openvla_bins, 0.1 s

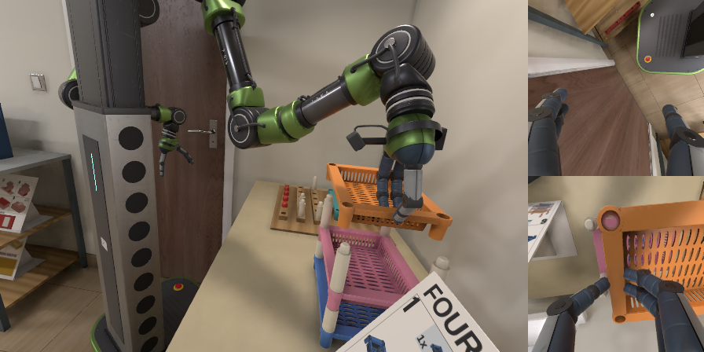R 216 54 400, 5 92 38, 13 -39 91, 16, tips 0 -16 145, 12 17 146, -12 17 147. L -410 -43 1146, 13 86 49, -70 43 -56, 126, tips 0 75 145, 12 -74 147, -12 -74 147. Base. Camera 437, 8 -95 -31

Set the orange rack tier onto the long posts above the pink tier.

127 134 122 124 128 128 2 128 128 128 128 128 128 128 128 128 128 128 128 128 128 128 255 128 128 128 128 128 128 128 128 128 128 128 128
